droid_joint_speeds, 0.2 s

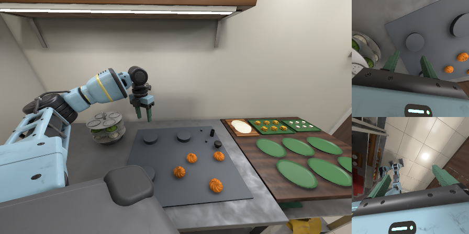R joints 44 124 12 120 -47 96 -149, 314 -386 1153, 0 0 -100, 0 -100 0, 110. L joints 104 89 -61 100 93 -105 32, 396 558 994, -1 0 -100, 36 -93 0, 56. Torso joints 387. Base. Head 49 32. Camera 181 67 1312, 56 64 -52, 75 -66 0

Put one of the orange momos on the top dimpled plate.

[0.00, 0.00, 0.00, 0.00, 0.00, 0.00, 0.00, 0.00, -0.07, -0.44, 0.04, 0.20, -0.07, 0.00, 0.61, 0.49, 0.000, 0.000, 0.000, 0.00, 0.00, 0.00]
